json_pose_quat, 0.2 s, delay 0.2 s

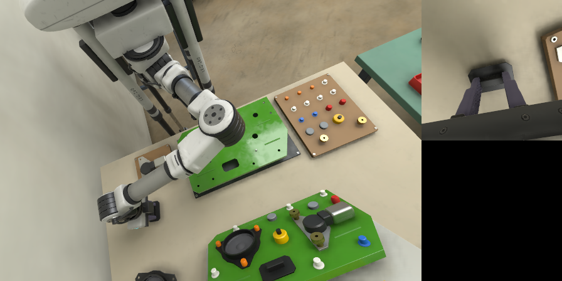R 621 -244 5, -1 0 -100, -98 21 1, 35. Base. Camera 800 76 705, -44 -2 -90, 37 91 -20
{"arm": {"position": [0.621, -0.244, 0.005], "rotation": [0.005, 0.627, -0.779, -0.003], "gripper": 0.035}, "base": [0.000, 0.000, 0.000]}

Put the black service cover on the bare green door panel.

{"arm": {"position": [0.621, -0.242, 0.022], "rotation": [0.005, 0.624, -0.782, -0.003], "gripper": 0.025}}
